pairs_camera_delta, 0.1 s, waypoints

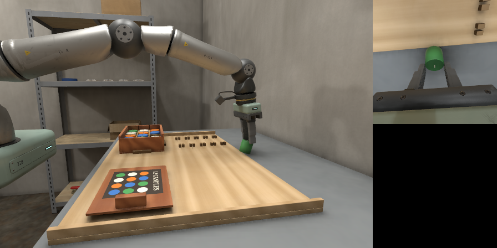R 212 48 670, 14 97 19, -17 -16 97, 37. Base. Camera 1013, -1 -99 -16

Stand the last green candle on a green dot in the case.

position x=+0 y=-4 z=-1 rotation rx=-0.2 ry=-0.1 rz=+0.5 grip=-10 | base forward=+0 left=+0 turn_left=+0.0
